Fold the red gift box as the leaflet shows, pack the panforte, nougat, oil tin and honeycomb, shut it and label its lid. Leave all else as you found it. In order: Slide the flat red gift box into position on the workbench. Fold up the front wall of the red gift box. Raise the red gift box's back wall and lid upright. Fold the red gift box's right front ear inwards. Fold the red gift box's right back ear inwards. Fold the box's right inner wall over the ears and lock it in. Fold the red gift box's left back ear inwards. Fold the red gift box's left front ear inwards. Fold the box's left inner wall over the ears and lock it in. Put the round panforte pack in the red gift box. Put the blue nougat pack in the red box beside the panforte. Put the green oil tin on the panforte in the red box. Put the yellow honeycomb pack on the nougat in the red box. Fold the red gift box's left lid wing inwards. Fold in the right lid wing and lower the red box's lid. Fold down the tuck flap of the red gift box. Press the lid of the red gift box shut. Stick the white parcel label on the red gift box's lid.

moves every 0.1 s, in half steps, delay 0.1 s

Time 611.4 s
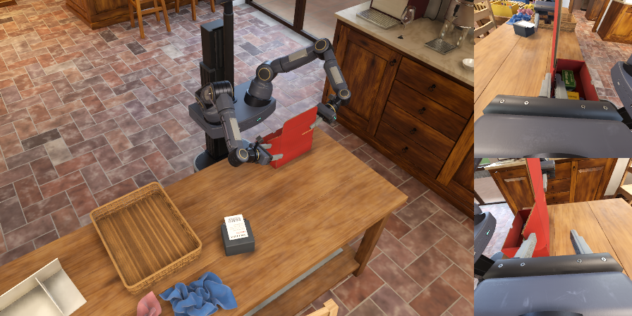C545 R536797562574538555559502419069e473738596 L579797602424537446442498581007e605748705

R532498559500500500460
R542498549
R544498539
R539498530
R530498522500500500460e521498510
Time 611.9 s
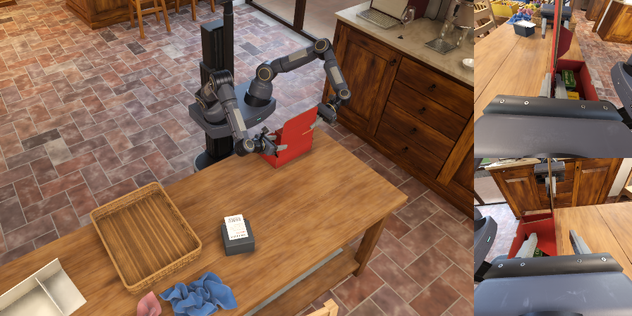C545 R544796576574538556559502420059e474731603 L579797602424537446441498581007e605748705

R516498513500500500460 L496498501500500500500
R503498505500502500470
hold
hold
hold
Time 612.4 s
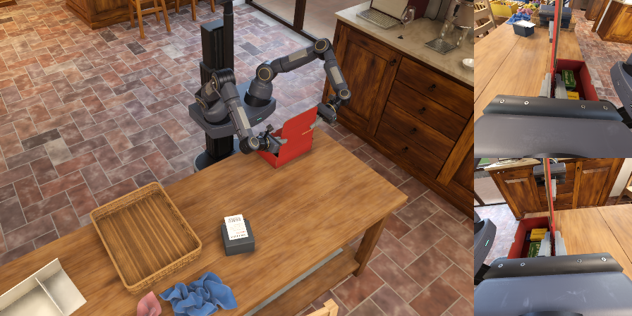C545 R548796578574538556559502420007e476731605 L579797602424537447442498581007e605748705

R497498504496502497500 L495498503496498497500
R489500514486502489500 L490500512486498489500
R483500523475502481500 L482500521475498481500
R481502525472502478500 L481502525472498478500e503496549
R483504525472502478500 L481504525472498478500
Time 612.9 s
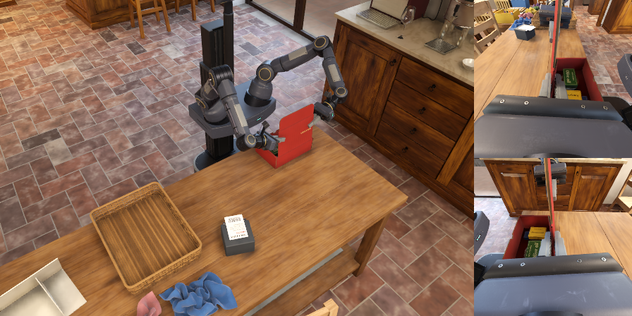C545 R545797582577537551559486421007e473728607 L577797605428537442442514581007e605747709

R483506523473502479500 L481506523471498480500
R483508523472502478500 L481508523471498480500
R483510523473502479500 L481510523473498481500
R483512523473502479500 L481512523473498481500
R484514521473502479500 L482514521471498480500
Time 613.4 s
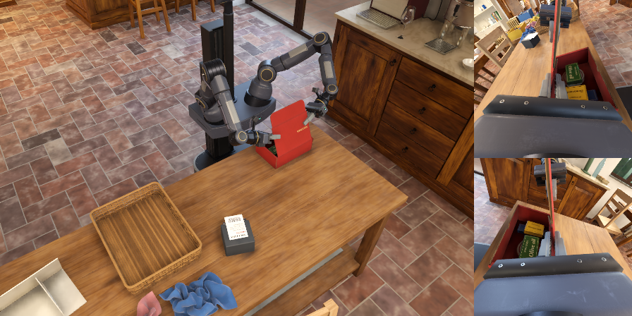C545 R541799587584535543554458428007e465723611 L573799611434535433447542574007e606748722

R484516521473502479500 L482516521471500482500
R486516520475502479500 L484518519473500483500
R486518520473502479500 L484520519473500483500
R488520518473500479500 L485520517473500483500
R489520516473500479500e505514483 L486522518471500482500
